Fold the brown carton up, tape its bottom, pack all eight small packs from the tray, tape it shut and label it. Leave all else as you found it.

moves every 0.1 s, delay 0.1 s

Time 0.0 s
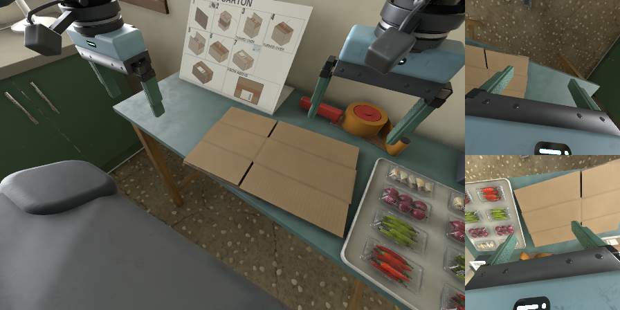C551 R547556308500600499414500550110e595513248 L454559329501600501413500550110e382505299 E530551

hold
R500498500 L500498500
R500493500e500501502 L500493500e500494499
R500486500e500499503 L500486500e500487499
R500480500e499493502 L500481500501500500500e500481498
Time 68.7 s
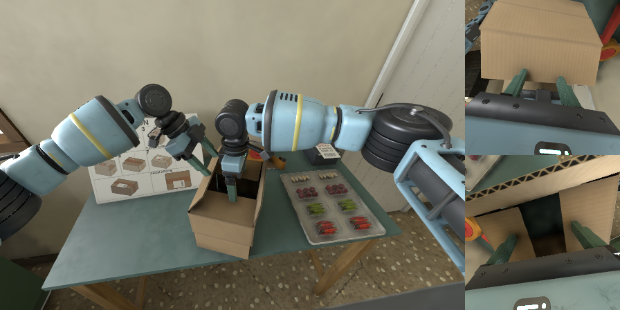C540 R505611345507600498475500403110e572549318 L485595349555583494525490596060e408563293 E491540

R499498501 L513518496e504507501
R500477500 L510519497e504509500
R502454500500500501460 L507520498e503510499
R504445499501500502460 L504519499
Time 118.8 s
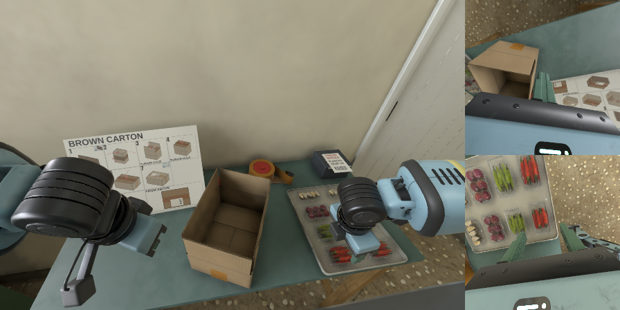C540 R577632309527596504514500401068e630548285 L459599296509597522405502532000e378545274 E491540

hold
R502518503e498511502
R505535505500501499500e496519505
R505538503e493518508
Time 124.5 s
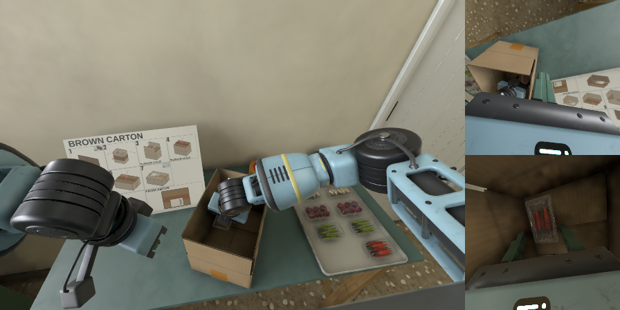C540 R494642338487593533593524471066e572560317 L459599296508597522406500533000e379545275 E491540

R504436493499500497500e507459499
R505436493498500497500e509461498
R509439493498502497500e511463495
R518448492498504497500e516468493
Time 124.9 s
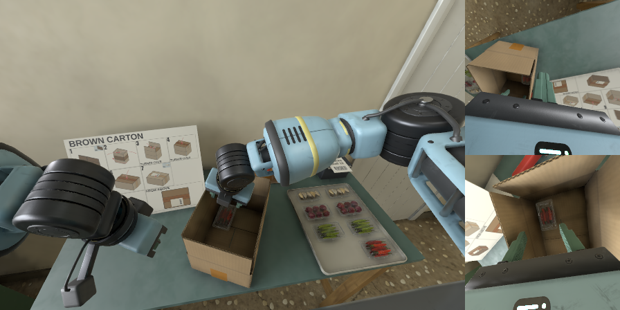C540 R496615336490594532593520470066e576542317 L459599297508597522406501533000e379545275 E491540

R538466491498510498500e530478490
R557488490497516498500e544491487
R567496490498519498500e550497482
R569498489498520498500e552499477
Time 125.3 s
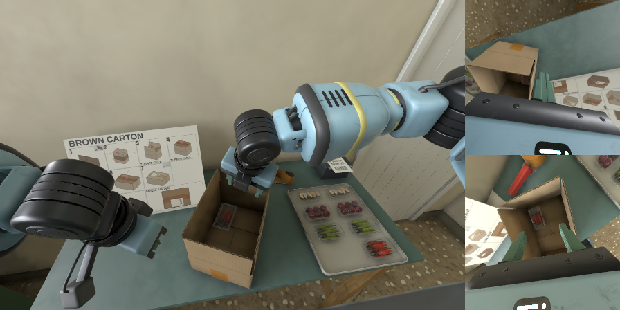C540 R512600332498595530589515457066e589533313 L459599296508597522406501533000e379545275 E491540

R569501488497520497500e552502473
R569501489497520497503e551505469
R568504489497520498500e549508465
R567511489497519498500e545513463
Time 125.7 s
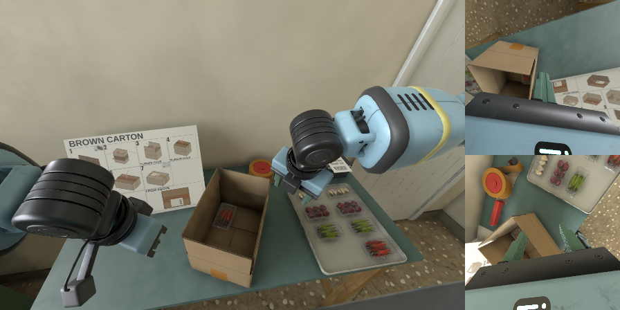C540 R538600328508596527575512435066e612534301 L459599297508597523406501533000e378545275 E491540

R564517489497519497500e540516463
R561525489497518497500e536519462
R559531490497517498500e530521462
R558535490498517498500e527520461
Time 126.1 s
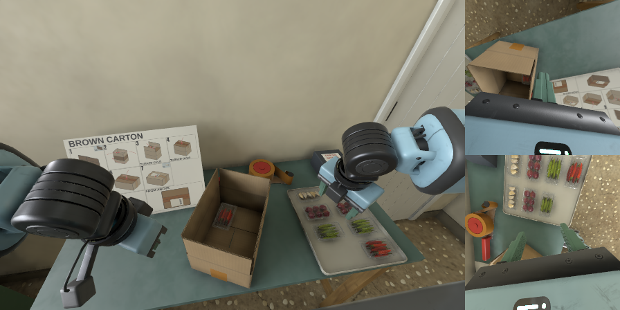C540 R569607322518597518551506414069e630541284 L459599297508597522406501533000e378545275 E491540

R557537489498517497500
R556536490498516498500
R556536490498516498500
R553534490498515498500
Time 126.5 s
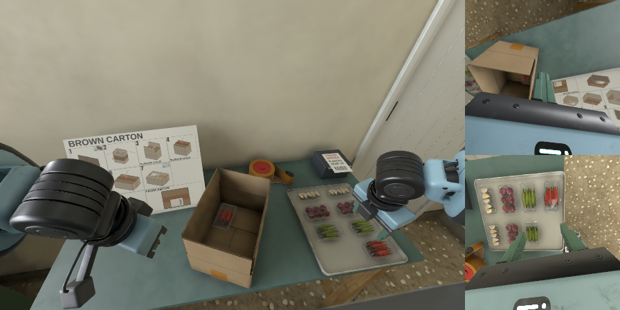C540 R594622318524597509528502404069e640549267 L459599296508597522406501533000e378545275 E491540

R533521493499509498500
R511506498500503499500
hold
hold
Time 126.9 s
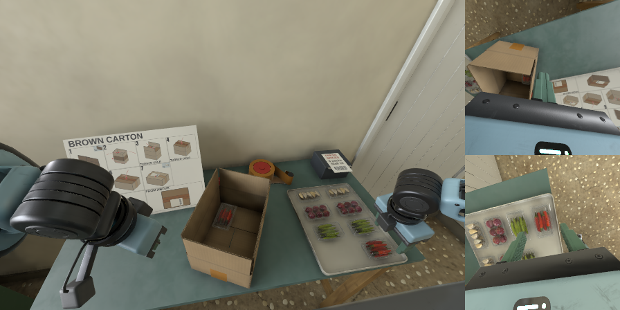C540 R609632315527596504514500401069e643552259 L459599296508597522406500533000e378545275 E491540

hold
hold
hold
R499499500
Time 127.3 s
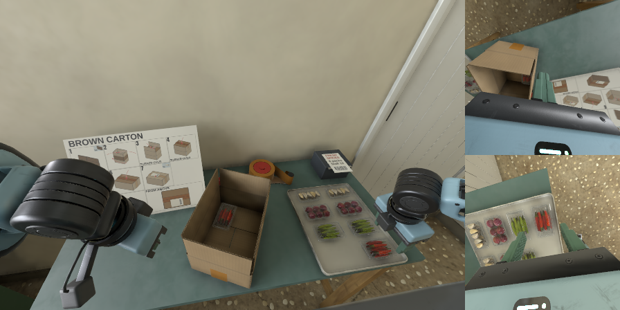C540 R609632315527596504514500401069e643552260 L459599296508597522406500533000e378545275 E491540

hold
hold
hold
R499518501500501500500
R499535501
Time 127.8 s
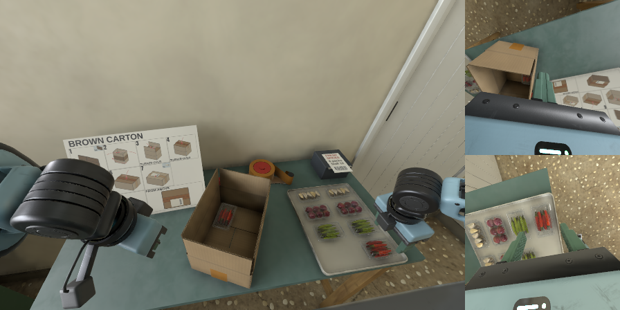C540 R609631315527596504514500401069e643552260 L459599296508597522406500533000e379545275 E491540

R499538501500501500500
R499533500
R500528499
R500522500500500500486
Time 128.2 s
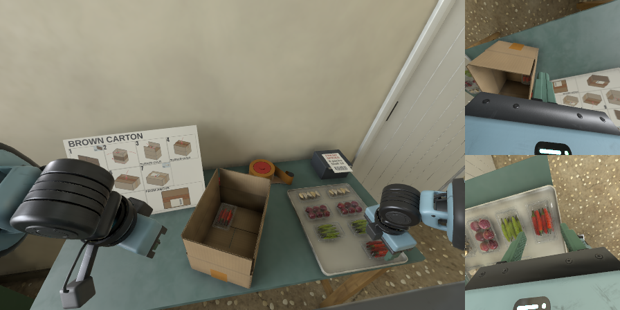C540 R608645315527596503512500401069e640554267 L459599296508597522406500533000e379545274 E491540

R500513500
R500504500
hold
R500499500
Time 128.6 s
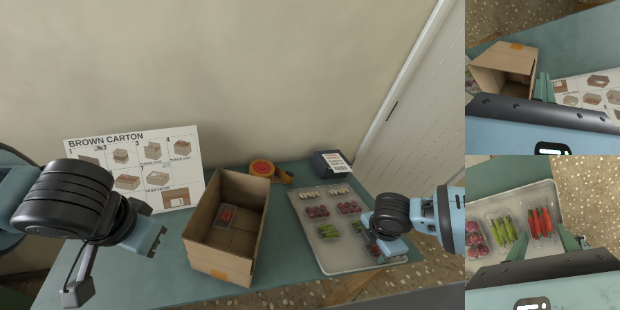C540 R608652315528596503512500401058e639555270 L459599296508597522406500533000e379545275 E491540

R500488500
R500472500
R499455500
R495445500500498500500
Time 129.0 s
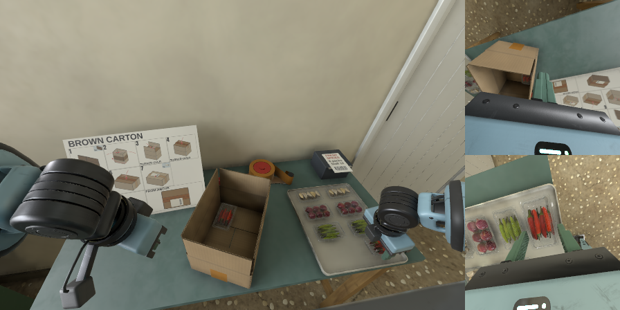C540 R608647315527596503512500401058e640554266 L459599296508597522406500533000e378545274 E491540

R482445502499494499500
R468450505498490498500
R456456508497486498500e488486531
R449460509497484498500
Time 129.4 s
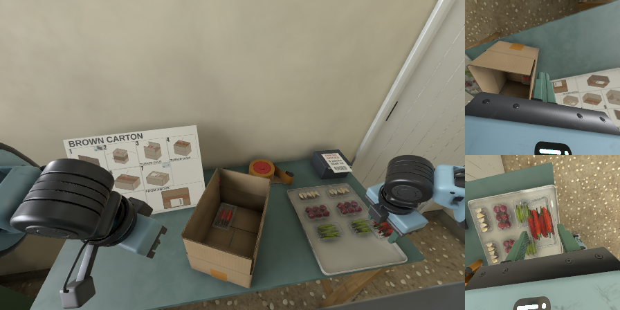C540 R598621317528596505523499403058e641551264 L459599296508597522406500533000e378545275 E491540

R446462509498483498500
R445465508498483499500
R443471508497482499500
R441477509497482498500e457479546
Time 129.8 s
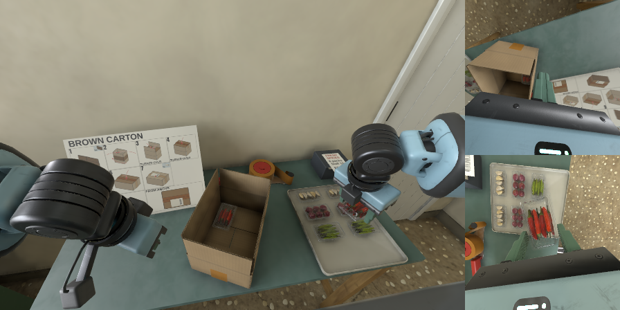C540 R578607320529595509545495411058e631543282 L459599296508597522406500533000e379545275 E491540

R440485510498481498500e452481543
R438492510498480498500e449487540
R436498510497480498500e444493537
R435500510497480499500e442495532
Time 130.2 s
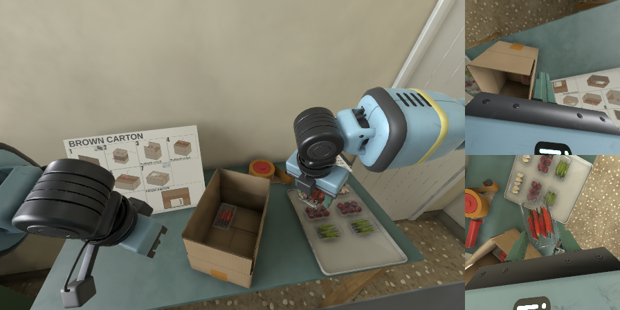C540 R551600324529595514568490428058e611536302 L459599297508597522406500533000e379545275 E491540

R434501510498479499500e441497526
R434502510498479498500e440500521
R435500511498479498500e440500515
R440501510498480499500e445502509
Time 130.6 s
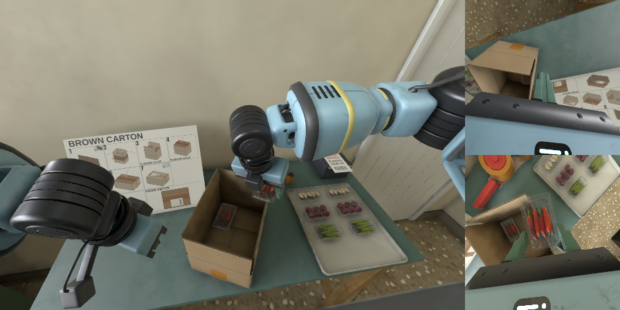C540 R519600329527595519588484456058e584534314 L459599297508597523406500533000e379545275 E491540

R463501506499488500500
R488500503
R501501501
hold
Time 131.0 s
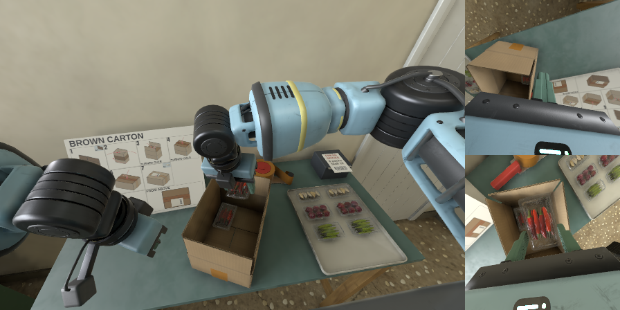C540 R506601332524595521594482470058e568535317 L459599297508597522406500533000e379545275 E491540

hold
hold
R503525502500500499500
R506550503500500498500
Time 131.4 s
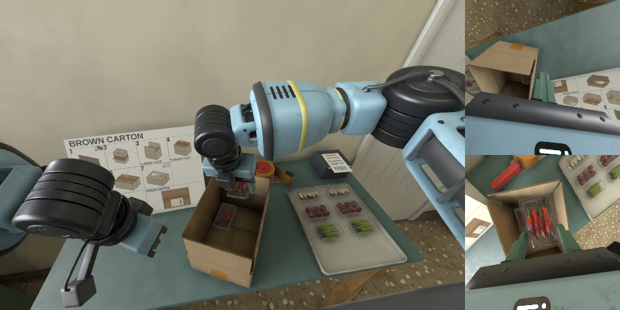C540 R506601332524595521594483470058e569535317 L459599297508597522406500533000e379545275 E491540

R507561503499500497500
R506558503e494529502
R506556502500500498500
R506552502500499498500
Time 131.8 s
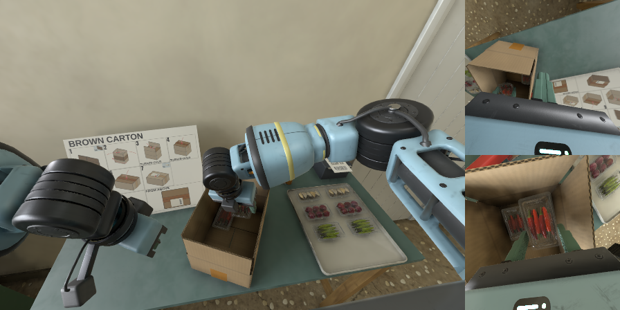C540 R509627333528594520593479470058e566548318 L459599297508597522405500533000e378545275 E491540

R506546502
R505538502500500499500
R503528501
R502519500500500499510
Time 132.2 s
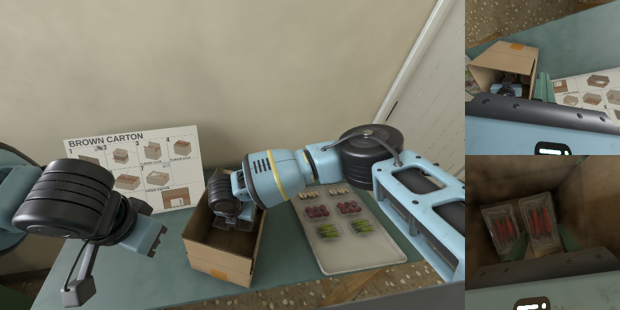C540 R511646334530593519593476470058e564560318 L459599297508597522406500533000e378545275 E491540

R501509501500500499508
R500503500
hold
R500498500
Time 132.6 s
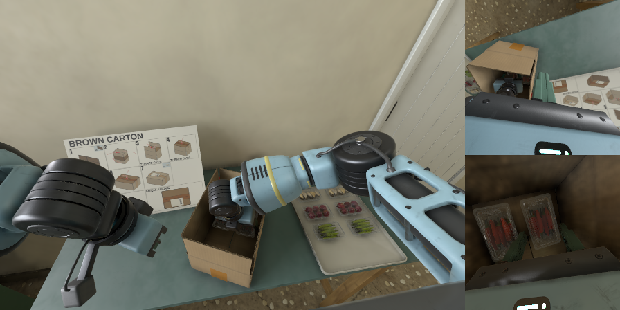C540 R511650334531593519592475471066e563563317 L459599297508597522406500533000e378545275 E491540

R498484499500500501500e503488502
R496468498500500502500e505478503
R495454498500500502500
R494446498500500502500
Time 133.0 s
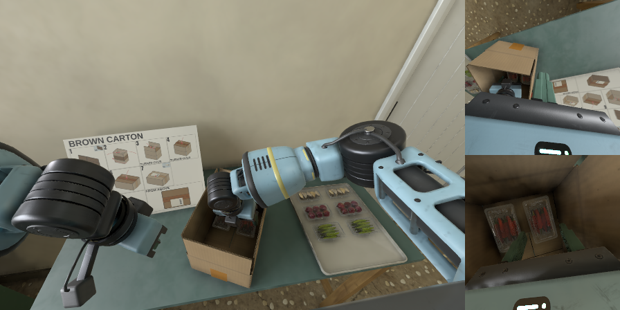C540 R510640333529594519593477471066e564558318 L459599297508597522406500533000e379545275 E491540

R493441497501500502500
R494440497501500502500
R495440497500501502500e507465497
R500445497500503503500e509468496
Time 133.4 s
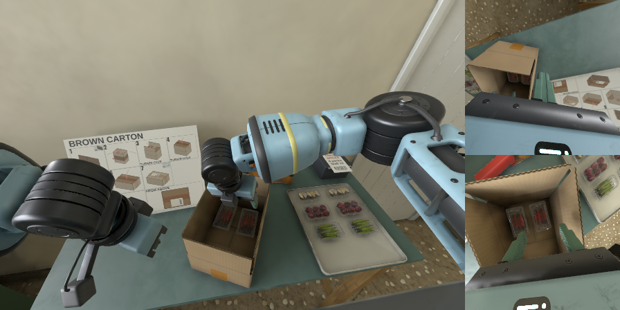C540 R507614332526594521594481470066e568545318 L459599297508597522406501533000e378545275 E491540

R518463498500510504500e525479495
R538482499500517505500
R550492499500521505500
R554497499500523505500
